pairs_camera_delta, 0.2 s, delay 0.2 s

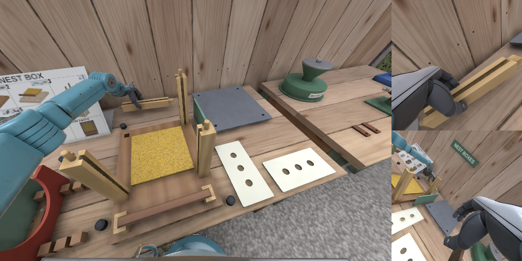R 401 -68 227, -14 50 86, -55 -76 35, 51, tips 15 14 124, 24 79 126, 6 80 125. L -293 -141 705, 26 61 75, 15 74 -66, 28, tips 15 -24 124, 23 -68 125, 6 -66 125. Base. Head 0 48. Camera 494, 0 -67 -74

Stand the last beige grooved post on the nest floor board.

R: position x=+0 y=+0 z=+0 grip=+1 thumb thumb_x=+0 thumb_y=-1 thumb_z=+0 index index_x=+0 index_y=+0 index_z=+0 middle middle_x=+0 middle_y=+0 middle_z=+0 | L: position x=+0 y=-23 z=-45 rotation rx=+4.3 ry=-1.5 rz=+8.4 grip=-14 thumb thumb_x=+3 thumb_y=-28 thumb_z=-9 index index_x=-1 index_y=+16 index_z=-5 middle middle_x=+0 middle_y=+14 middle_z=-5 | base forward=+0 left=+0 turn_left=+0.0
